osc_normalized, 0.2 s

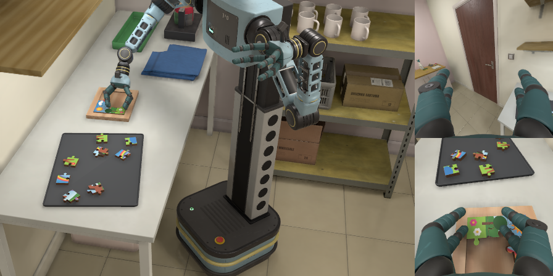R 414 -314 54, 50 53 -68, 75 -66 3, 59, tips 19 -38 131, 19 38 131, -19 37 131, -19 -37 131. L 361 470 627, 99 -8 -7, -9 -99 -12, 112, tips 19 66 131, 19 -66 131, -19 -66 131, -19 66 131. Base. Camera 1234 1504 1381, -47 -65 -60, -83 56 4

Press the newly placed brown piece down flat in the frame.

[0.083, -0.036, -0.021, -0.022, -0.008, -0.001, -0.07, 0.000, 0.000, 0.000, 0.000, 0.000, 0.000, 0.000, 0.000, 0.000, 0.000, 0.000, 0.000, 0.000, 0.000, 0.000, 0.000, 0.000, 0.000, -1.00, 0.000, 0.000, 0.000, 0.000, 0.000, 0.000, 0.000, 0.000, 0.000, 0.000, 0.000, 0.000, 0.000, 0.000, 0.000]
